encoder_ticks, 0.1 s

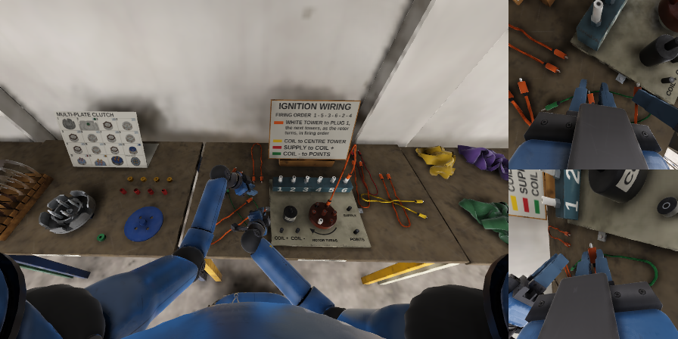R joints -44 -5 95 -47 -65 132, 486 -32 55, 76 -18 -62, -64 -30 -70, 13. L joints -11 18 78 31 -78 -61, 586 8 79, 20 -55 -81, -94 -34 0, 25. Torso joints 757. Base. Head 0 52. Camera 106 1 850, 61 0 -79, 0 -100 0
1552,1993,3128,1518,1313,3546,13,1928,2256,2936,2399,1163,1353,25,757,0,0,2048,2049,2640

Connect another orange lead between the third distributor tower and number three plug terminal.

1551,1994,3129,1518,1312,3545,0,1929,2222,2961,2382,1201,1403,25,757,0,0,2048,2049,2640
